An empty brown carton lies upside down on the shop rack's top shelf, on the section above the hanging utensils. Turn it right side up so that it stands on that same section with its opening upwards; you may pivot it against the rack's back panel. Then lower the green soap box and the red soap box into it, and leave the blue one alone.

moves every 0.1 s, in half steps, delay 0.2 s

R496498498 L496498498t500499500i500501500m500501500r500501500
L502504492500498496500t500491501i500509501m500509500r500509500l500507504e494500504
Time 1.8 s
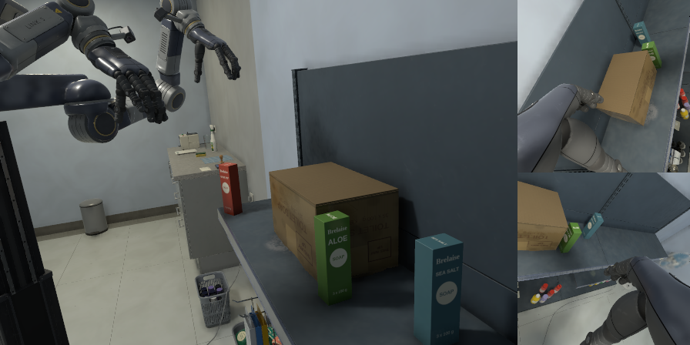C514 R440512428500600500587500452096t515488623i521606624m504606625r487607622l472604602e391492373 L468494511500600500412500548096t515512623i521394624m504394625r487393622l472396602e421504564

L511516481499494488500t500488501i500513501m500512500r500512500l500509505e484504510
L523532469497490479500t500485501i500514501m500512500r500512500l501509504e485522513
L538546456496486470500t500487500i500512500m500512500r500512500l501510504e495540511
L549558446495480463500t500488500i500511500m500512500r500512500l500508502e514552498
R496500498 L556566435496478456500t500487500i500511500m500512500r500512500l500513502e527564490
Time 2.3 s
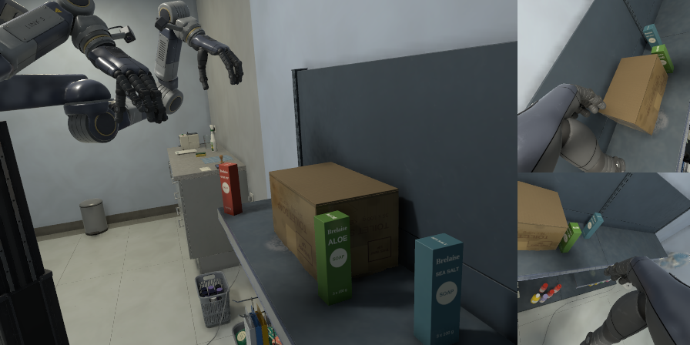C514 R440511428500600500587500452096t515488623i521606624m504606625r487607622l472604602e391492373 L475501505515599499410514542070t515496625i521411626m504409625r488408622l473407608e418508566

L556572431495478454500t500488500i500512500m500512500r500512500l500513500
L549574432494478455500t500499500i500503500m500504500r500506500l500507500
L535574437496480456500t501487498i500507499m500504499r500506500l500505500
L524572443495482458500t500498500i500503500m500505500r500505500l500503500
L518570447494482460500t500497500m500505500r500504500e535566461
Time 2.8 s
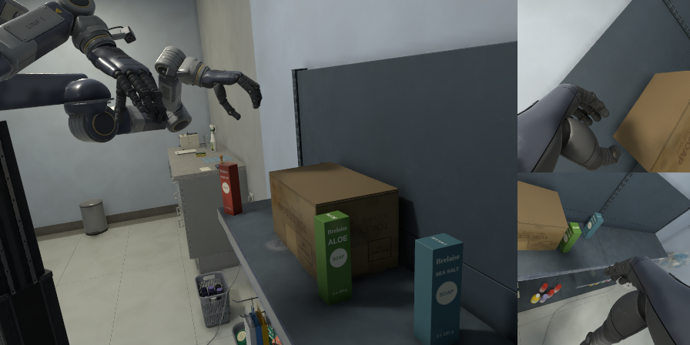C514 R440512427500600500587500451096t515488623i521606624m504606625r487607622l472604602e392491373 L492521488553585503417551522044t515482624i521424625m504422625r488423622l472422609e426525561

L512572450495482463500t500498500i500502500m500501500e535566452
L505574452497482463500t501481496i500510498m500503499e532572444
L500578452498482462500t500498500i500502500m500501500e528572438
L495588449497480459500t499505501i500497500e524574428
L489594447495480458500t499511502e521576415
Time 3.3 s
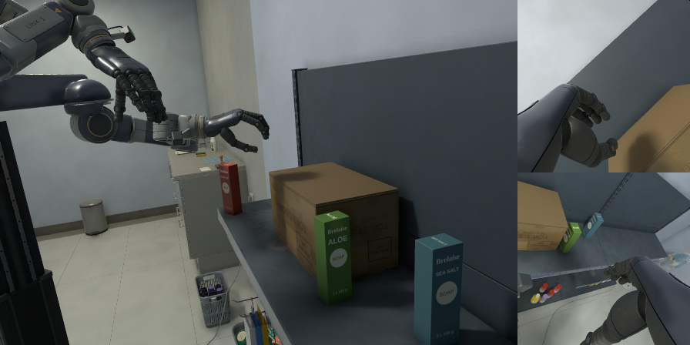C514 R440512428500600500587500452096t515488623i521606624m504606625r487607622l472604602e391491373 L496539475576564509435576508024t516469623i521433625m504428625r488427622l472425609e433540551

L486598445496480456500e513578405
L487600446496478456500e483602398
L507584461494484480500e470586422
L531562486491490509500e482540459
L540534503490494522500
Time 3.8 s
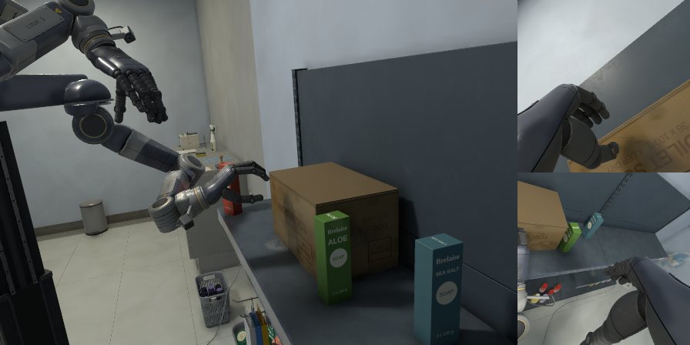C514 R440512427500600500587500451096t515488623i521606624m504606625r487607622l472604602e391491373 L495566461591533524468594494036t515479624i521427625m504428625r488427622l472425609e435564528

L533516509493498521500
L518504508496500514500
hold
hold
hold
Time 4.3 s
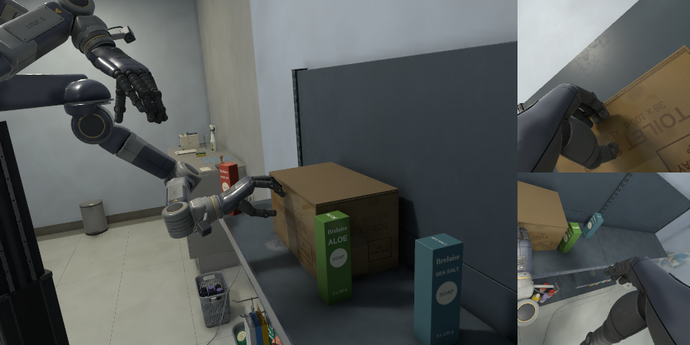C514 R440512428500600500587500452096t515488623i521606624m504606625r487607622l472604602e392491373 L503574462585547525455588487036t515479624i521427625m504428625r488427622l472425609e433569523

hold
hold
L496496500
hold
hold
L496498498
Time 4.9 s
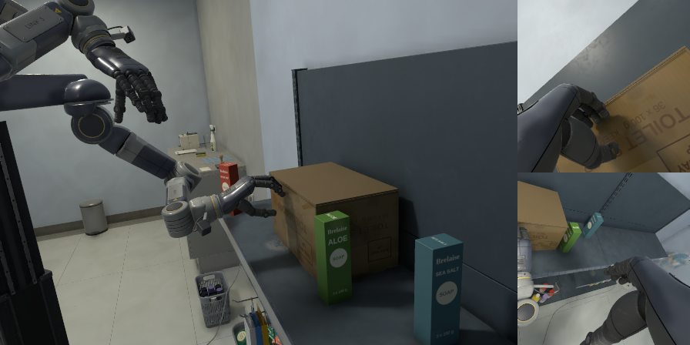C514 R440512427500600500587500451096t515488623i521606624m504606625r487607622l472604602e392491373 L503573462585547525455588487036t515479624i521427625m504428625r488427622l472425609e433569523

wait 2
L500498500
L504498502
L507498503
L507498503
L507498503
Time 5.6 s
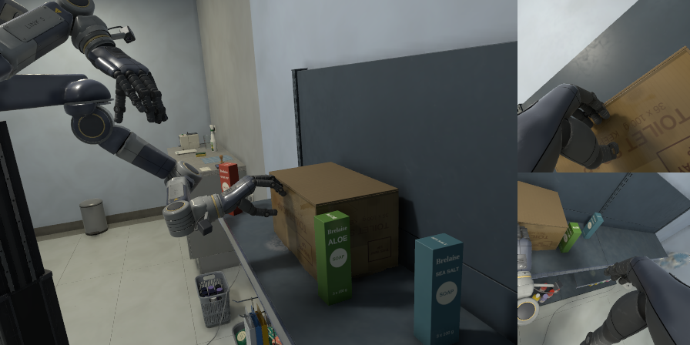C514 R440512427500600500587500452096t515488623i521606624m504606625r487607622l472604602e392491373 L504573462585547525455588487036t515479624i521427625m504428625r488427622l472425609e433569523

L507498503
L509498504
L509498504i500500501
L509498504
L510498502
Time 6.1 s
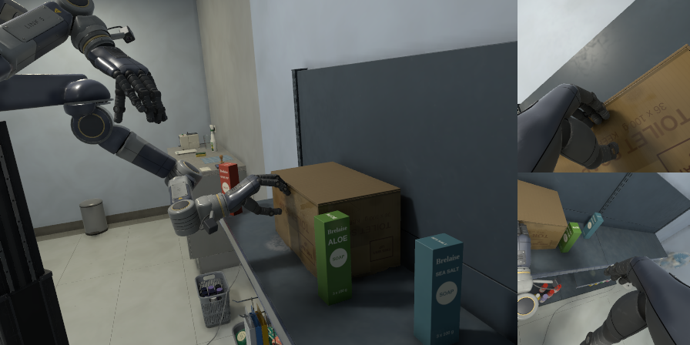C514 R439512427500600500587500452096t515488623i521606624m504606625r487607622l472604602e392491373 L507573463585547525455588487036t515479624i521428625m504428625r488427622l472425609e433568523

L510498502
L507500503
L507500503i500499500
L507498503
L508498502
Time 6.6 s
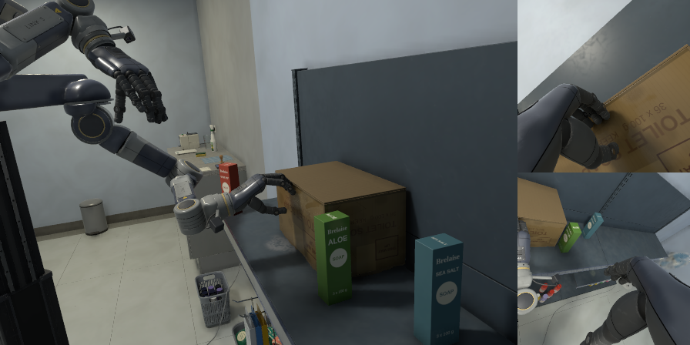C514 R440512427500600500587500452096t515488623i521606624m504606625r487607622l472604602e392491373 L510573464585547525455588487036t515479624i521428626m504428625r488427622l472425609e434568524

L508498502i500499500
L507498503i500499500
L509498504
L511498505500500500500i500496500
L496500500
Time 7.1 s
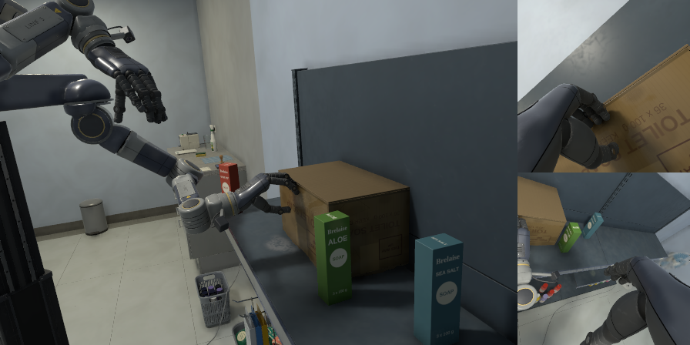C514 R439512427500600500587500452096t515488623i521606624m504606625r487607622l472604602e392491373 L513573464585547524455588487034t515479624i521431625m504429625r488427622l472425609e434567524

Li501493501m500497501
Li500496501
hold
Li500497501
hold
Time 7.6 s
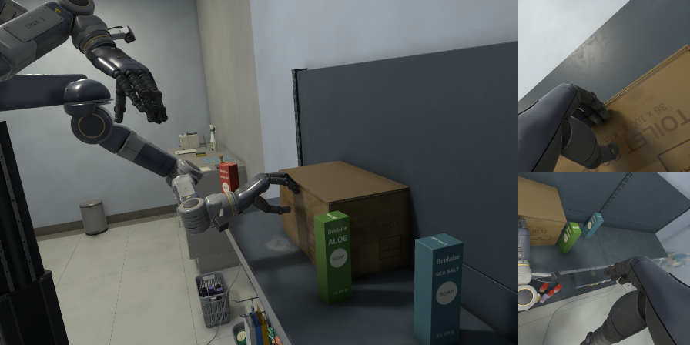C514 R440512427500600500587500451096t515488623i521606624m504606625r487607622l472604602e392492373 L512573464585547524455589487036t515479624i521428625m504427625r488427622l472425609e434567524

L501498503498500504500
L505498504498500508500
L507494503498498510500
L505484503497498512500i501496501
L505474504497500512500
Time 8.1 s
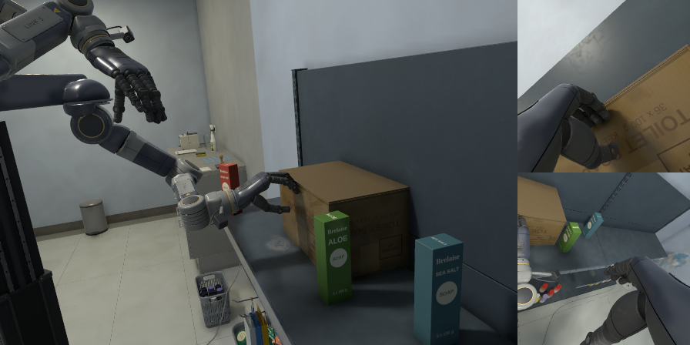C514 R439511427500600500587500452096t515488623i521606624m504606625r487607622l472604602e392491373 L512572464583551524451586486035t515479624i521429625m504428625r488427622l472425609e434567524

L506464505497500512500i501493501
L513458506497500512500
L516454508497498512500i500490501m500495502
L522454510498498510500i500488502
L526460510497500512500i500487502m499493503
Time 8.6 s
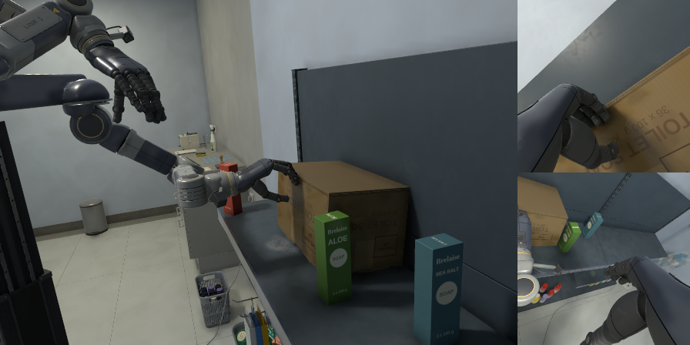C514 R439511427500600500587500452096t515488623i521606624m504606625r487607622l472604602e392492373 L513565464577560522443580484031t515479624i521433624m504432624r488428622l472425609e436565524

L530464512497500512500i501485502m499491503
L531472514497498512500i501483502m499489503
L533480515497498512500i501481503r500498500
L533486515496498514500i501480503m500487504
L533490515496498514500i501479503m500486504
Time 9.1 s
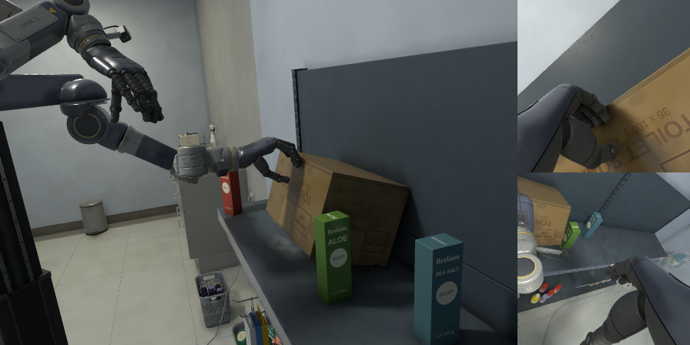C514 R438511427500600500587500452096t515488623i521606624m504606625r487607622l472604602e391492373 L515553464571567520436574482030t515479624i521434623m504433624r488428621l472425609e440560523

L535492516496498514500i501478503m500485504
L538494518498498514500i502477503m500485504
L543494517498498514500i502476502m500485503
L533488511496500514500i500499500m500501500
L526488510496500514500i499509499m500505499
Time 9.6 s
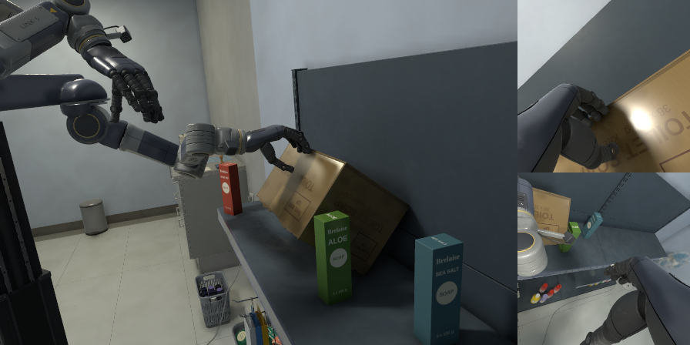C514 R440512427500600500587500452096t515488623i521606624m504606625r487607622l472604602e392492373 L521548466563575519428566479048t515479624i522413627m504419627r488427621l472425609e444555521

L522486510497500512500i499514499m500507499
R487496500 L520486509497500512500i499510499m500507499
L521488507497500512500i500507499
L525496507498500510500m500503500
L524502505497500507500i500501500m500501500
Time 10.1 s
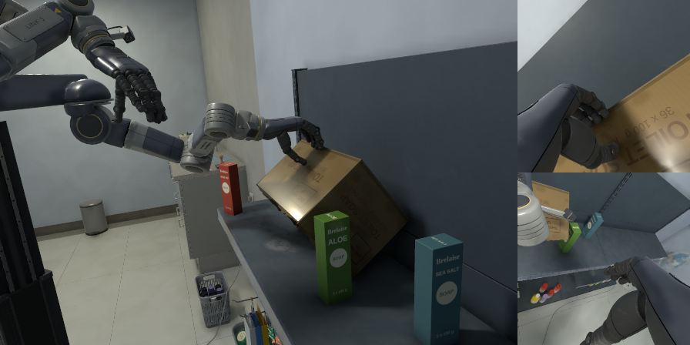C514 R439512427500600500587500451096t515488623i521606624m504606625r487607622l472604602e392491373 L528546469554582516421557477038t515479624i521426626m504427626r488427621l472425609e447551520

L512502503
Lm500499500
hold
hold
hold
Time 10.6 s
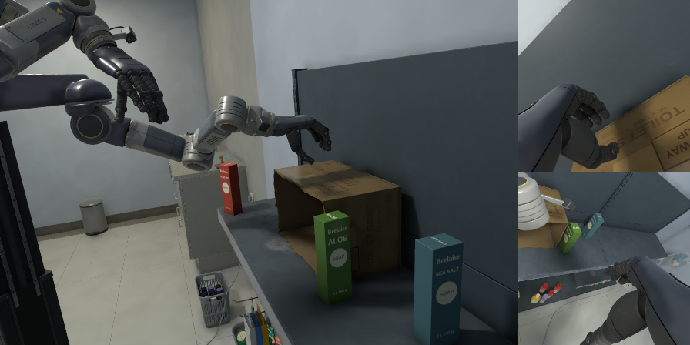C514 R440512428500600500587500452096t515488623i521606624m504606625r487607622l472604602e392491373 L532546470550585515418553476036t515479624i521428625m504428626r488427621l472425609e448549519

L483490494504502495500t500503500i500497500m500497500r500497500l500497500
L467484489508504488500
R496500498 L446482484513506477500
L431486477519508469500e485520519
L420504472525510461500e478526523
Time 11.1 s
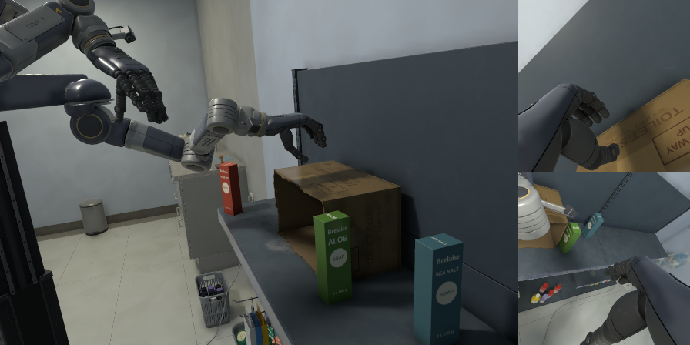C514 R440512428500600500587500452096t515488623i521606624m504606625r487607622l472604602e392491373 L528544469556581517422559480041t515481624i521425625m504425626r487424621l472422609e448550520

L415524470527510455500e471536524
L425544472526510453500e467540520
L442560478524508452500e468536516
L469570486517506457500e476528509
L492572494511502466500e486520498
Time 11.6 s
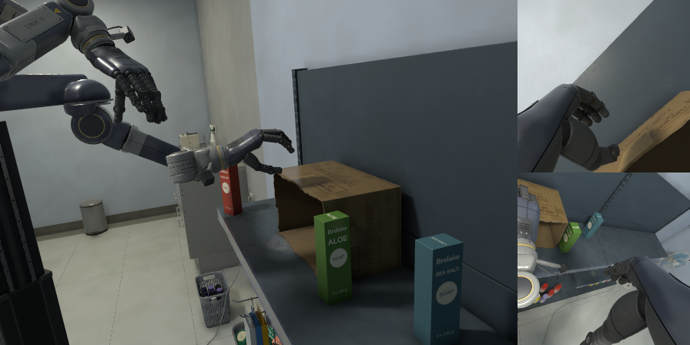C514 R439512427500600500587500452096t515488623i521606624m504606625r487607622l472604602e392492373 L508548462585546526451587503042t515482624i521425625m504425626r487424621l472422609e440558526

L498558499509500476500
L498538499507500485500
L498518499503500495500
R494498499
L496498500500500500500
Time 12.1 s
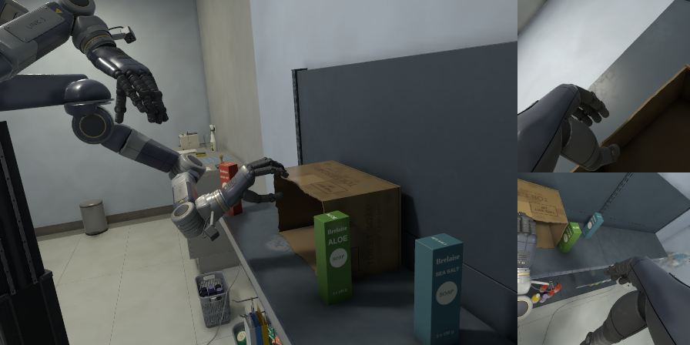C514 R440512427500600500587500451096t515488623i521606624m504606625r487607622l472604602e392492373 L507563460594521527475596513042t515482624i521425625m504425626r487424621l472422609e436564526

hold
L500498500t500495500i500504500m500505500r500504500l500504500
L518498504t500494500i500505500m500506500l500505500
L538500509500498500500i500505500m500506500r500504500l500505500
L551500514t500495500i500505500m500506500r500504500l500505500
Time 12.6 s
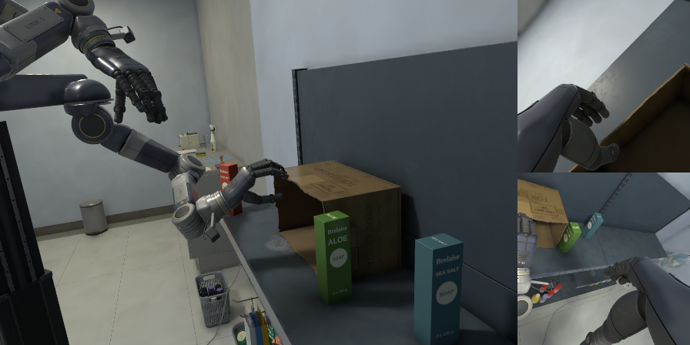C514 R440512427500600500587500452096t515488623i521606624m504606625r487607622l472604602e392492373 L509563461594521527475596513035t515478624i521428625m504428626r488427621l472425609e436564526

L556498517t500496500i500505500m500506500r500504500l500505500
L550498516t500496500i500505500m500506500r500504500l500505500
L536498512t500496500i500505500m500506500r500504500l500505500
L517498506t500496500i500505500m500506500r500504500l500505500
Lt500496500i500505500m500506500r500504500l500505500
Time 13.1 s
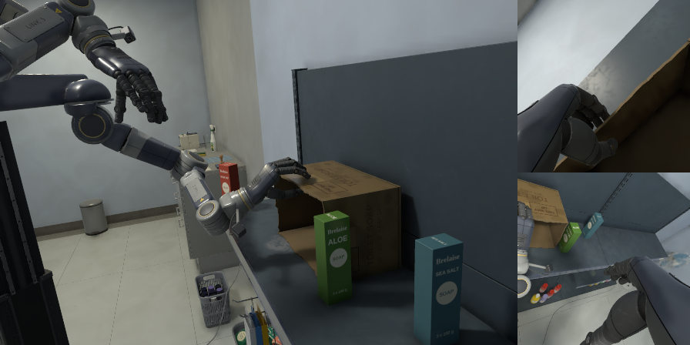C514 R440512427500600500587500451096t515488623i521606624m504606625r487607622l472604602e392492373 L522563465594521528475596513022t515472624i521435625m504437626r488432621l472432609e438561526

Lt500496500i500505500m500506499r500504500l500505500
Lt500495500i500505500m500506499r500504500l500505500
Lt500495500i500506500m500506500r500504500l501505500
Lt500495500i500501500m500500499r500504500l501506500
Lt500495500m500499499r500504500l500505500
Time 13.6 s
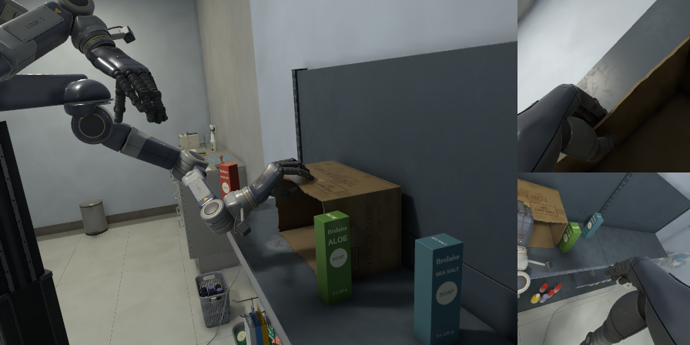C514 R440512427500600500587500452096t515488623i521606624m504606625r487607622l472604602e392491373 L524563465594521528475596512007t515465625i521442626m504445626r488439621l472441609e439561526

Lt500495500i500499499r500504500l500505500
Lt500495500r500504500
Lt500498499i500504499m500501500r500507500
Lt501493497i500508498m500503499
Lt501488495i499510497m500504498
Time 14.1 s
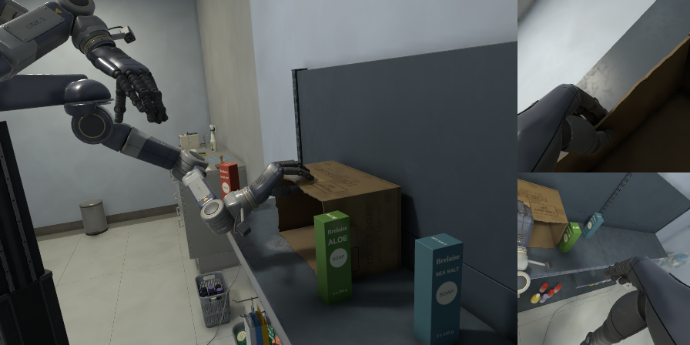C514 R440512428500600500587500452096t515488623i521606624m504606625r487607622l472604602e392492373 L524563465594521528475596512002t515460625i521440626m504444625r488445621l472447609e439561526

Lt501487495i499510497
Lt501486494m501504498r500502499
Li500510497
Lt501485494
L496496500i499511496
L485486495497500505500
L470474493494502513500t501484494
L455462493493502519500t501483493e498492519
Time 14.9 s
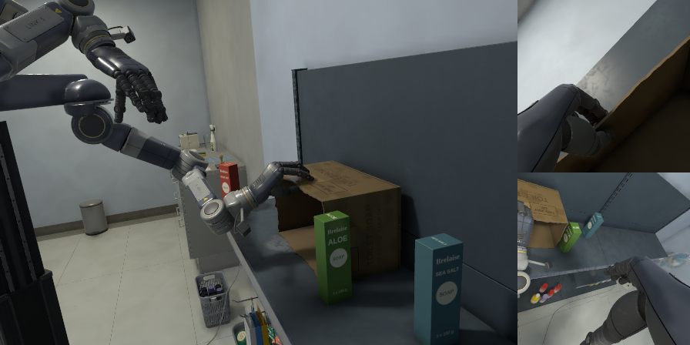C514 R440512428500600500587500452096t515488623i521606624m504606625r487607622l472604602e392492373 L524563465594521528475596512000t516459624i522443626m505445625r487449621l472448609e439561526

L446452493494504523500
L444444498494506523500t501482493i500511496m500504499
L446442508495508520500
L459448517495508520500i499511496
L477460520495508524500m500504498r501503499e496480527
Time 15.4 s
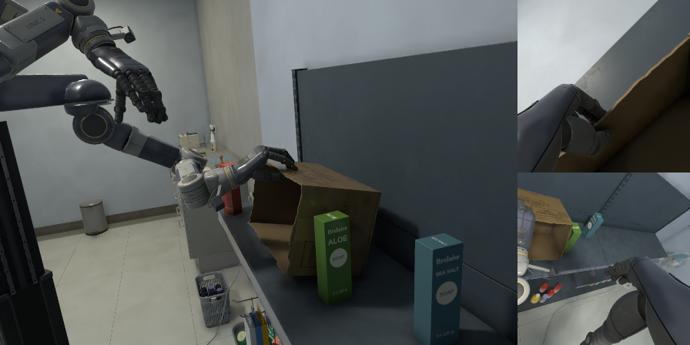C514 R440512427500600500587500452096t515488623i521606624m504606625r487607622l472604602e392492373 L512553464589540523458590508000t516459624i521443626m505446625r487449621l472448609e437559531

L502484519495506531500e502478521
L524502520494504532500e505480513
L536514518493502534500e507482510
L540518518493502534500e508482506
L544522518492504532500e510480502
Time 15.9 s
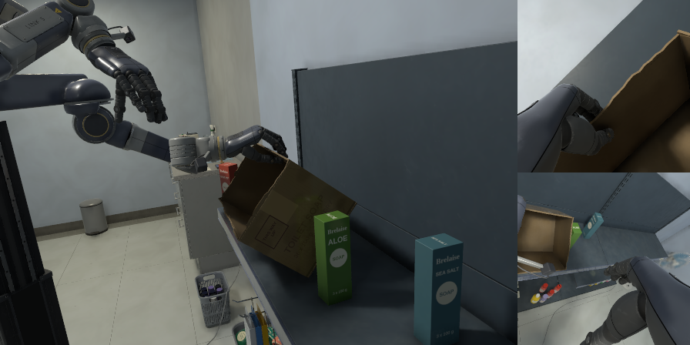C514 R440512428500600500587500452096t515488623i521606624m504606625r487607622l472604602e392492373 L510547469576563515436576507000t516458624i521443626m504446625r488450621l472447609e436555538

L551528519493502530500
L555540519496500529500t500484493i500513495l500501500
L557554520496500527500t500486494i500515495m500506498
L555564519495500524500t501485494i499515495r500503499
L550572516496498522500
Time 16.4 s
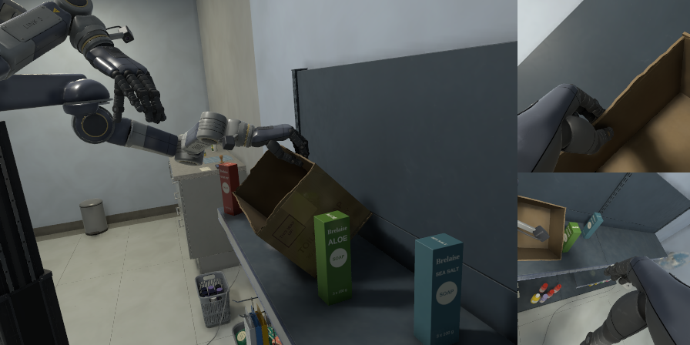C514 R439511427500600500587500451096t515488623i521606624m504606625r487607622l472604602e392492373 L524552474555583509417555505000t516455623i521440627m504443625r487448622l472448609e440548538

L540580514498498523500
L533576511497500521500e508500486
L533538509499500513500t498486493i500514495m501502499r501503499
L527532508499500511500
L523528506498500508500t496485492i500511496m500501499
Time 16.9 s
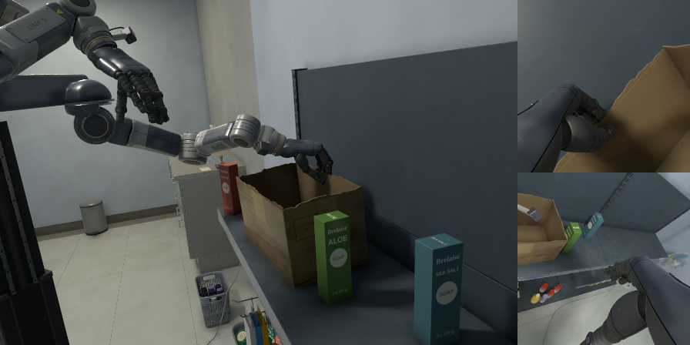C514 R440512428500600500587500452096t515488623i521606624m504606625r487607622l472604602e392492373 L537567478540591506409540503000t520455623i520440627m504446625r487450621l472448609e442547536

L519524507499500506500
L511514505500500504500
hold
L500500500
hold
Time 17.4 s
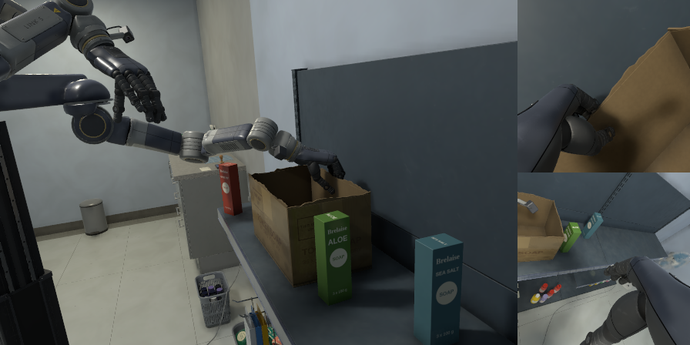C514 R439512427500600500587500451096t515488623i521606624m504606625r487607622l472604602e392491373 L543574480532595505405531503000t518457623i521442626m504446625r488450621l472448609e444546532

Lt497484493i500508498
Lt499492497i500504499m500501500r500501499
Lt500501500i500501500m500500499r500500499
L496496498t500502500i500499500m500498500r500499500l500498500
L496494500t500503500i500497500m500497500r500497500l500496500
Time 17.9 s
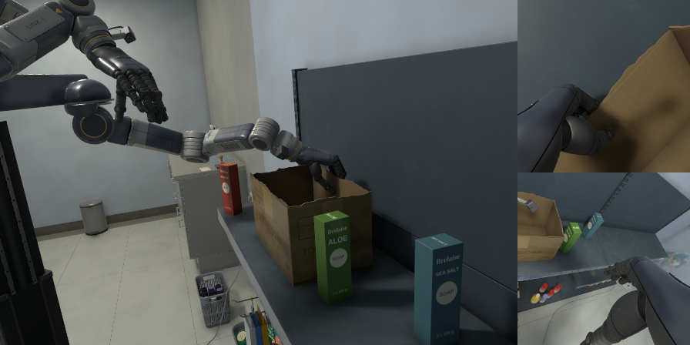C514 R440512428500600500587500452096t515488623i521606624m504606625r487607622l472604602e392492373 L543574480531595505405531502000t518457623i521441626m504445625r488450622l472448609e445546532

L494486499t500503500i500496500m500495501r500496500l500495500
L492474498t499510500i500491499m500491500r500486500l499489500
L488450497t498519501i500485499m500485500r500482500l499483500
L485426495t497525501i500479500m500483500r500473500l501478501e512464503
L480422476504510502500t498527501i500477500m500475500r500478501l501473499e516456499
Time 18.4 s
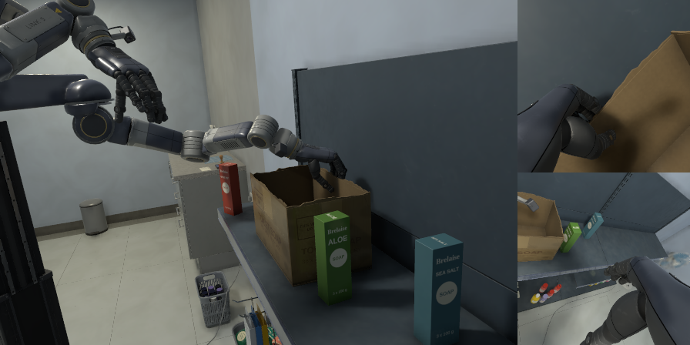C514 R440512428500600500587500451096t515488623i521606624m504606625r487607622l472604602e392492373 L542570480532595505405532503015t518466623i521434625m504438625r487440621l472439609e445544532

L476436443509526504500i500486500r500484501l501482499e520458485
L476460414513542506500r500489500e521468472
L478482400517550506500l500496499e525470461
L478496395517552506500e523476454
L477498392516552508500e524476443
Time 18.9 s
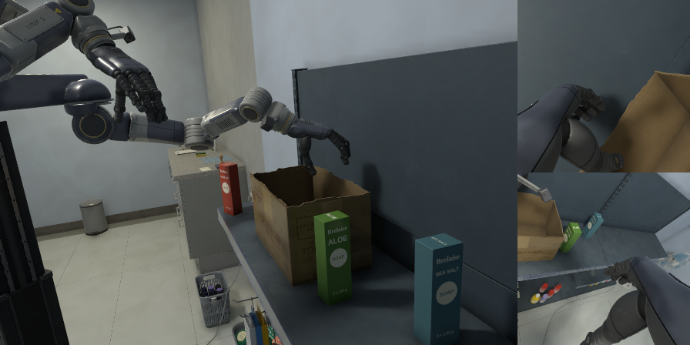C514 R440512428500600500587500452096t515488623i521606624m504606625r487607622l472604602e391492373 L538554466530595505408528527070t515496625i521410625m504410625r487411622l472410609e450533528

L476496394516554508500
L475496396516554508500
L475496396516552508500
L476496394517552506500
L479500402515550505500
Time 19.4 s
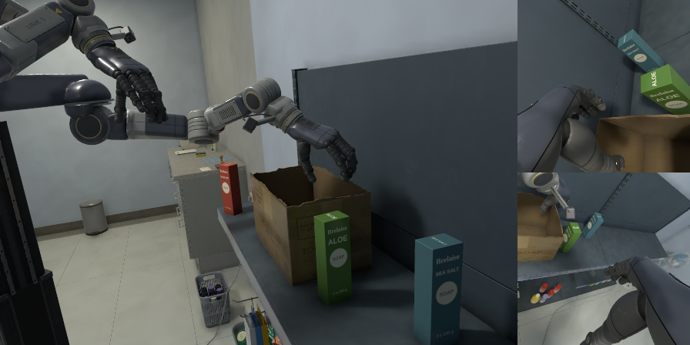C514 R440512427500600500587500452096t515488623i521606624m504606625r487607622l472604602e392492373 L533554439526596506429515569071t515496625i521410625m504410625r487409622l472408608e455528514

L482506415514544504500
L486520443510530502500
L491530476
L496528500500502500500e498510495
Le500498500
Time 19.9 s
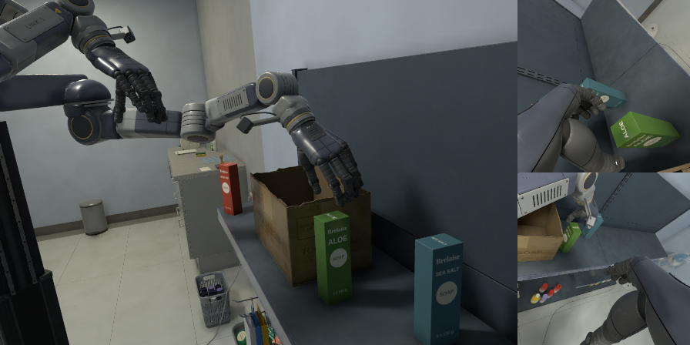C514 R440512427500600500587500451096t515488623i521606624m504606625r487607622l472604602e392492373 L528557414524597509464500593071t515496625i521410625m504410625r487409622l472408608e456524489

hold
hold
L495502497i500501500m500501500l500501500
L496516494t500491500i500509500m500509500r500509500l500509501
L497532492499498502500t500489500i500512500m500512500r500512500l500512501
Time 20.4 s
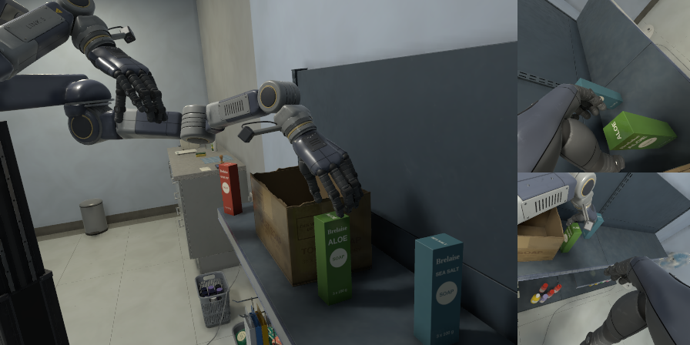C514 R440512428500600500587500452096t515488623i521606624m504606625r487607622l472604602e392491373 L528560415524597509464500593071t515496625i521410625m504410625r487409622l472408608e456524490

L495544496t500489500i500512500m500512500r500511500
L496550500t500490500i500512500m500512500r500512500l500509499
L497544503t500491500i500512500m500512500r500512500l500510499
L495532502t500490500i500505500m500510500r500511500l500510500
L494518499t500501500m501500500
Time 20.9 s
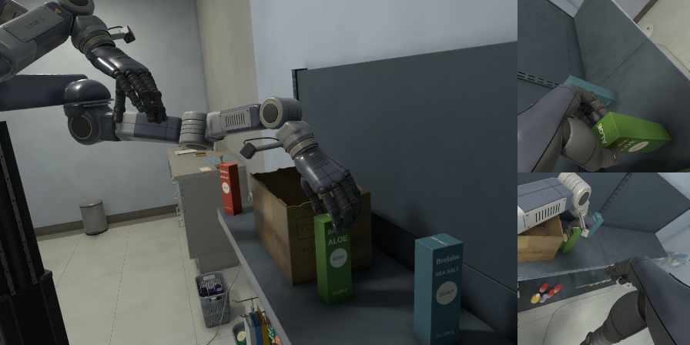C514 R440512427500600500587500451096t515488623i521606624m504606625r487607622l472604602e392492373 L528570413523597509463500593044t515484625i521425626m504425625r487423622l473422610e455529489

Lt500495498i500503499m500499499r500501499
Lt501488497i500507498m500501499r500502499
Lt501483497i500509498m500503499
Lr500501500
L496498500t502484497i500510498m500504499l500502500
